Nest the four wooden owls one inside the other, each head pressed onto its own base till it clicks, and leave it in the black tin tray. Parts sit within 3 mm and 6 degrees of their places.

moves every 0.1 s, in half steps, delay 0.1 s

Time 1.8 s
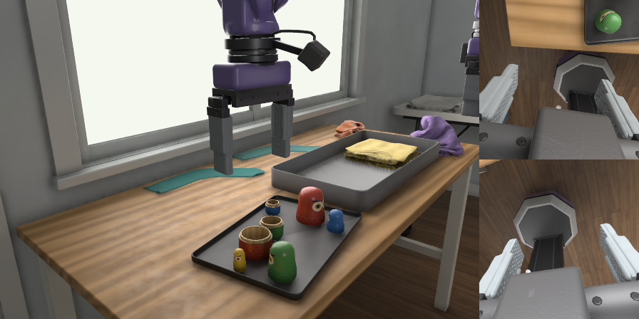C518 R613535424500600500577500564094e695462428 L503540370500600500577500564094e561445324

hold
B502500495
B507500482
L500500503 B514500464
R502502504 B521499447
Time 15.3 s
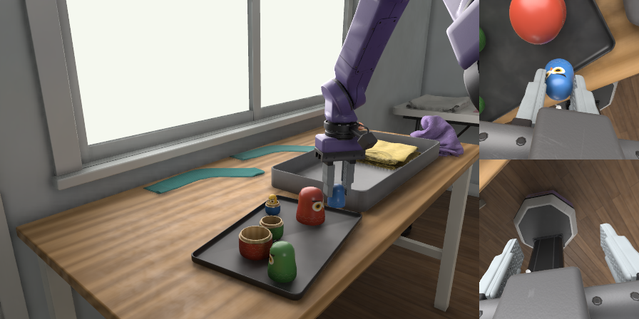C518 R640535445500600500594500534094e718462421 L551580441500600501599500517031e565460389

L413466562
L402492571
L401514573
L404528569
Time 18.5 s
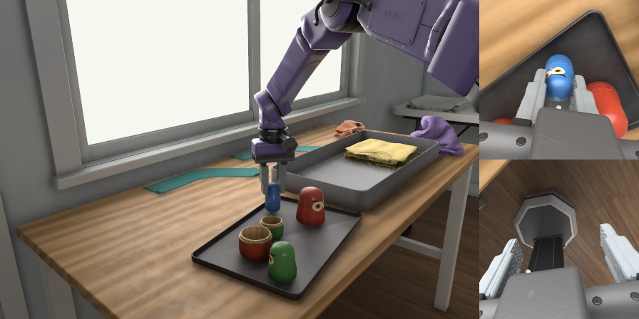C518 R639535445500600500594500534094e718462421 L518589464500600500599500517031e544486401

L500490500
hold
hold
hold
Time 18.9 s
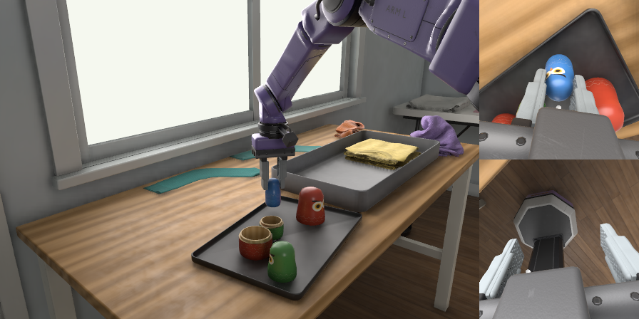C518 R640535445500600500594500534094e718462421 L518587464500600500599500517031e544484400

hold
L500490494e507488498
L497480484e509474493
L494468464
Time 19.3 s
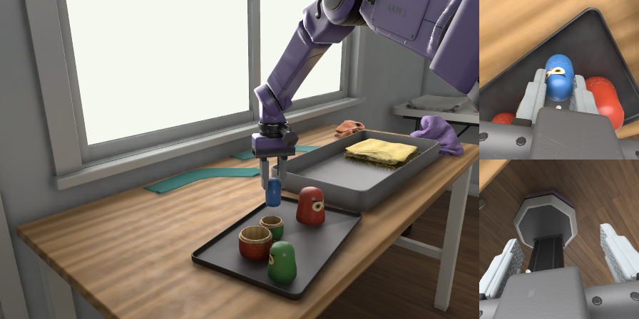C518 R640535445500600500594500534094e718462421 L518586464500600500599500517031e545484400

L492466440
L490466416
L490472400
L490484400
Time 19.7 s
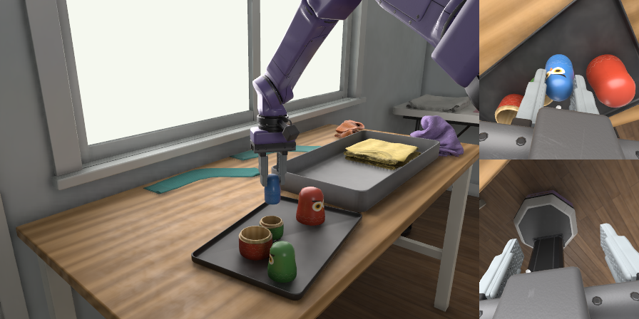C518 R640535445500600500594500534094e718462421 L517580453500600501599500517031e545473395

L488494410
L491504433
L493508455
L498506476
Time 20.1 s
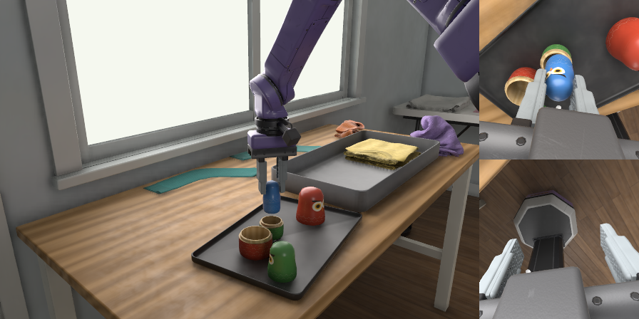C518 R640535445500600500594500534094e718462421 L515579437500600501599500517031e544463387

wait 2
L500500500
hold
L500502500
L499510502
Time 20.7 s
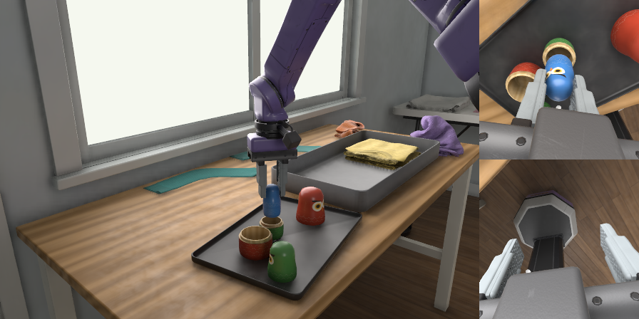C518 R640535445500600500594500534094e718462421 L515580435500600500599500517031e543463387

L499520502
L499530502
L500534500
L500536500
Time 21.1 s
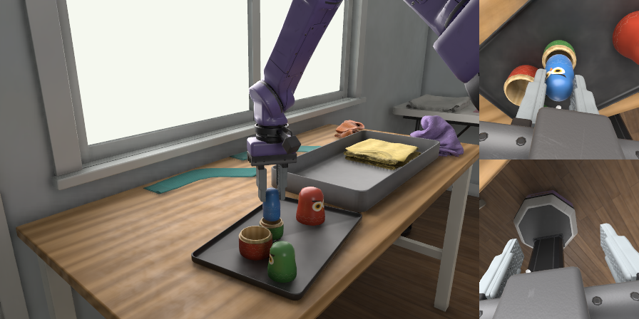C518 R640535445500600500594500534094e718462421 L515583436500600500599500517031e543465388

L500536500
L500532500
L500524500
L500514500
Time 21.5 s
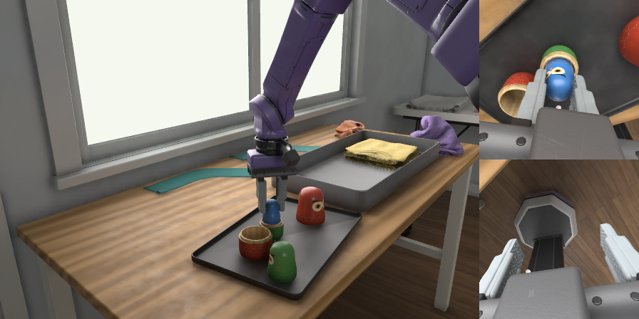C518 R640535445500600500594500534094e718462421 L515589436500600500599500517031e541469390

hold
hold
hold
L500498500500500500517
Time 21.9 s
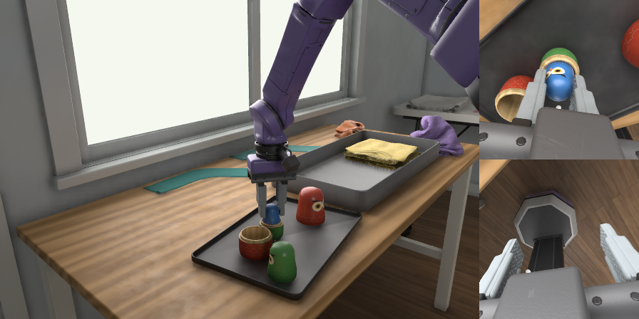C518 R640535445500600500594500534094e718462421 L515591436500600500599500517031e541470391

hold
hold
hold
L500498500
L500486500
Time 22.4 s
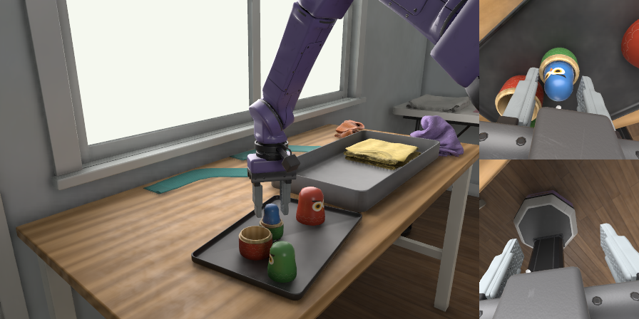C518 R640535445500600500594500534094e718462421 L515591436500600500599500517048e541470391

L501472498
L500462487
L502458471
L503464439
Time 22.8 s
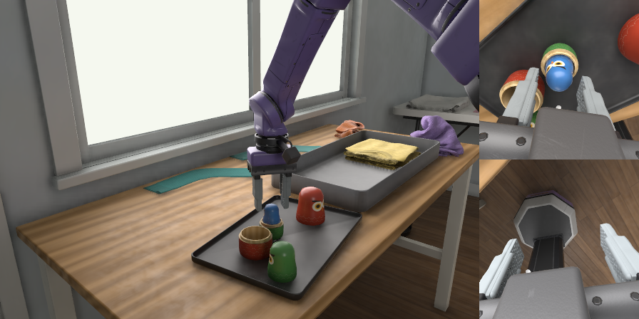C518 R640535445500600500594500534094e718462421 L515586435500600500599500517048e542467389

L503474410500500500516
L504486384
L506494379
L506502383
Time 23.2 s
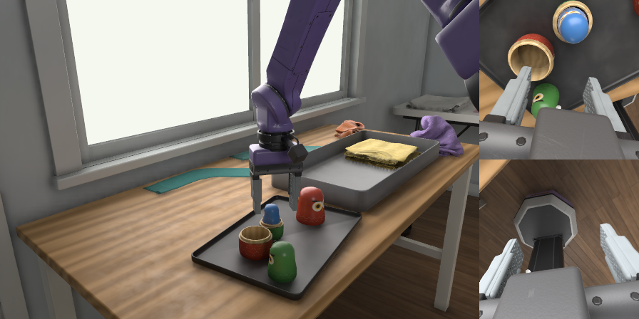C518 R640535445500600500594500534094e718462421 L516582418500600501599500517064e542458381

L505508398
L503512422
L501512445
L500508470
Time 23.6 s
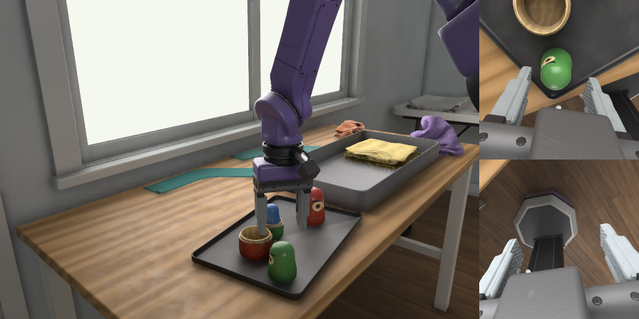C518 R640535445500600500594500534094e718462421 L517583401500600501599500517064e539452372

hold
hold
hold
L499512502
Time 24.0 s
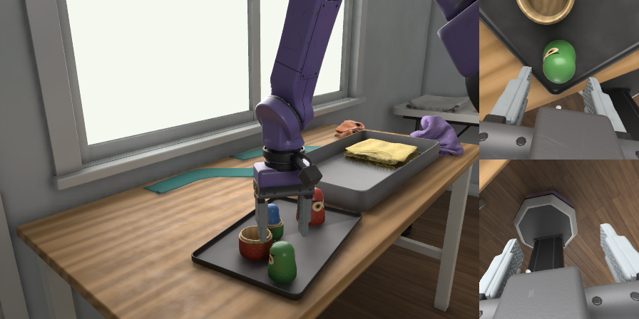C518 R640535445500600500594500534094e718462421 L517584398500600500599500517064e538452371

L499528502
L500548500
L500558500
L500552500
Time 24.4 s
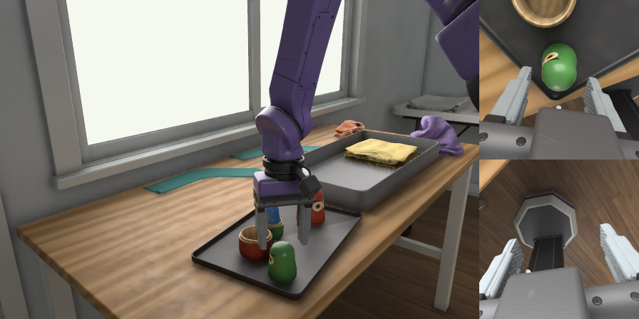C518 R640535445500600500594500534094e718462421 L517589398500600500599500517064e536455374

L500536500
L500518500
hold
hold
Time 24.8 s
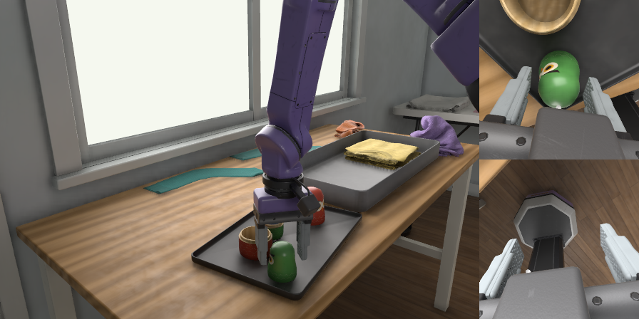C518 R640535445500600500594500534094e718462421 L517596399500600500599500517064e533461378

hold
L500500500500500500460
L500500500500500500460
L500500500500500500460
L500500500500500500490
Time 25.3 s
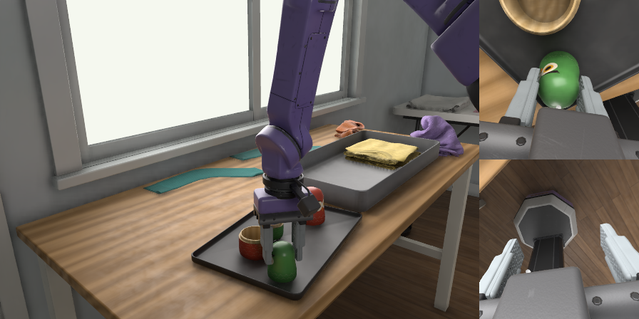C518 R640535445500600500594500534094e718462421 L517596399500600500599500517044e533461378

L500492500500500500490
L500480500500500500490
L500462500
L500448500
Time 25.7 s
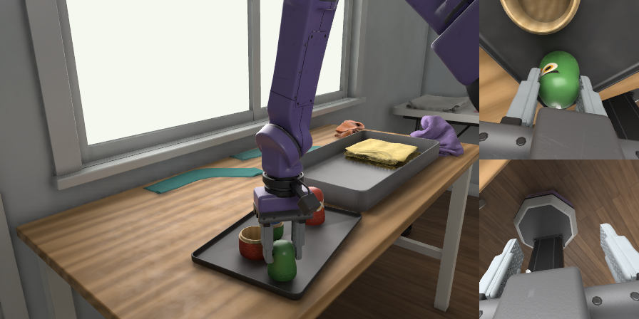C518 R640535445500600500594500534094e718462421 L517595399500600500599500517044e533460378

L500440513
L499440532
L498442559
L497444584
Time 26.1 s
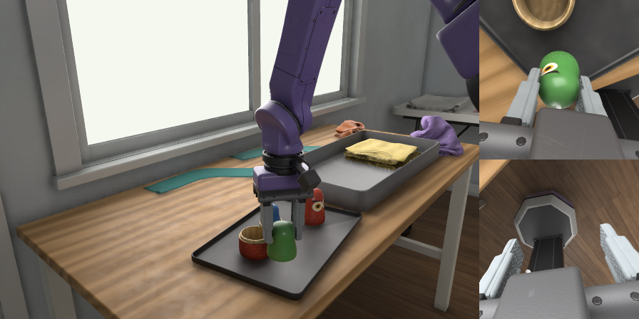C518 R640535445500600500594500534094e718462421 L517585401500600500599500517044e538453373

L496448603
L497454614
L496468609
L495484600e513530545
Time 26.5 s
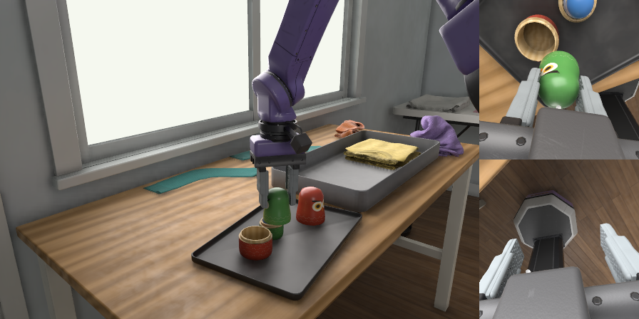C518 R640535445500600500594500534094e718462421 L516575418500600500599500517044e544453376

L496498582
L498508559
L500512534
L501508515
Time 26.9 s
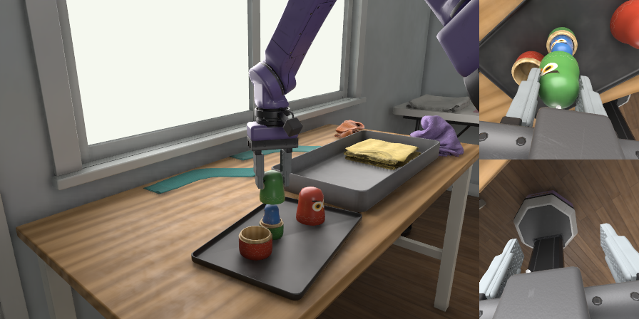C518 R640535445500600500594500534094e718462421 L515573433500600500599500517044e545458383

hold
hold
hold
hold
L500512500
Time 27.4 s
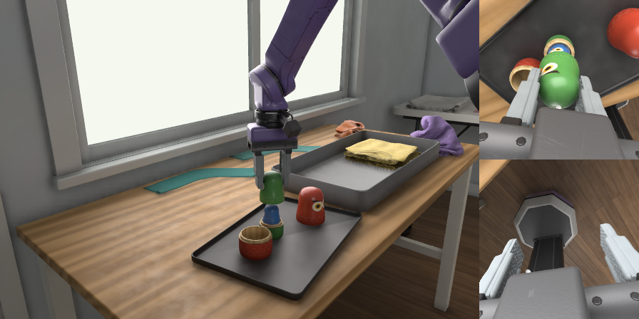C518 R640535445500600500594500534094e718462421 L515574435500600500599500517044e545460385

L500528500
L500546500
L498554499
L498552499
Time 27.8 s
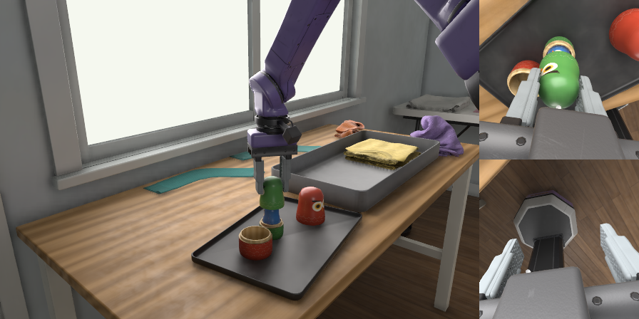C518 R640535445500600500594500534094e718462421 L515579436500600500599500517044e544462386

L500540500
L500530500
L500524500
L500524500
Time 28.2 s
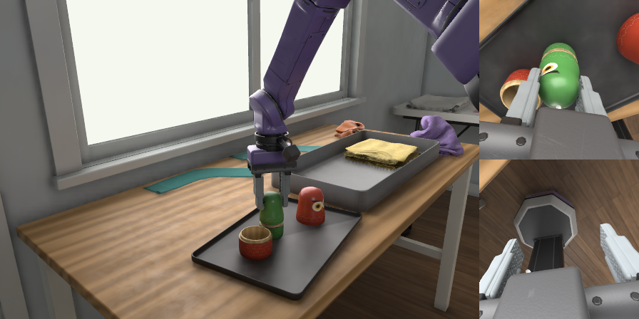C518 R640535445500600500594500534094e718462421 L515587436500600500599500517044e542467389

L500528500
L500532500
L500534500
L501534498
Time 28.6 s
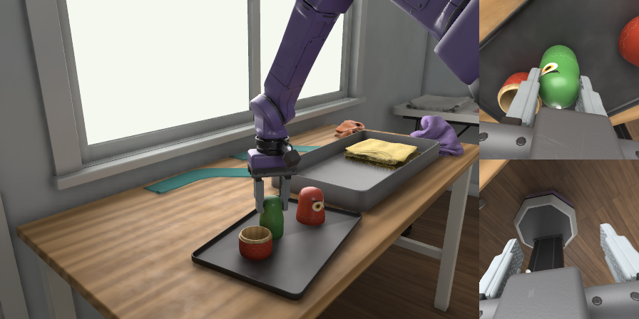C518 R640535445500600500594500534094e718462421 L515588436500600501599500517044e541468390

hold
L499524497
L499512497
L499496497
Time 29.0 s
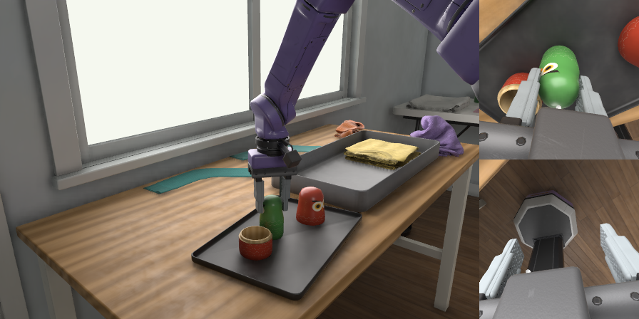C518 R640535445500600500594500534094e718462421 L515589436499600501599500517044e541468390

L499482497
L501470498
L503466499
L503476499
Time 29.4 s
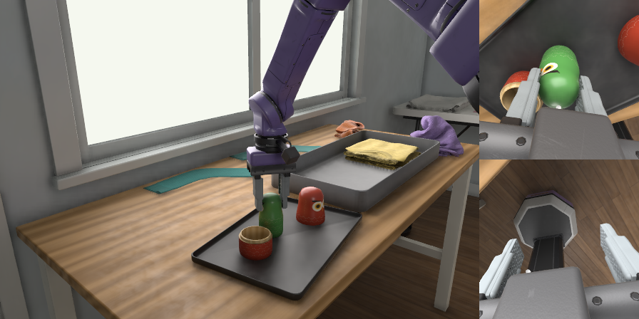C518 R639535446500600500594500534094e718462421 L515586436500600500599500517044e542466389

L501488498
hold
hold
hold
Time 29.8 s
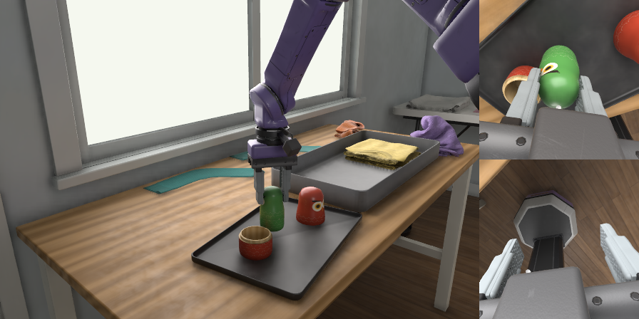C518 R640535445500600500594500534094e718462421 L515583435500600500599500517044e543465388

hold
L500488500
L500474500
L495454496
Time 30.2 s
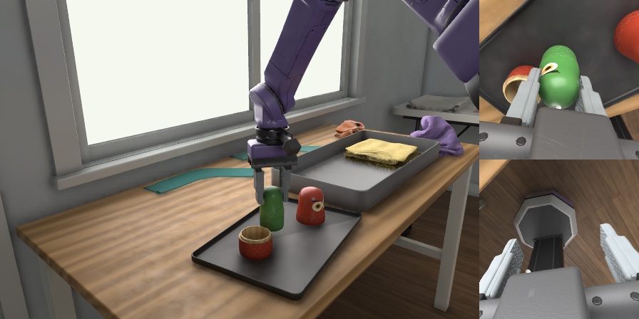C518 R640535445500600500594500534094e718462421 L515582435500600500599500517044e543463387

L493442485
L480444461
L467460439
L459486425
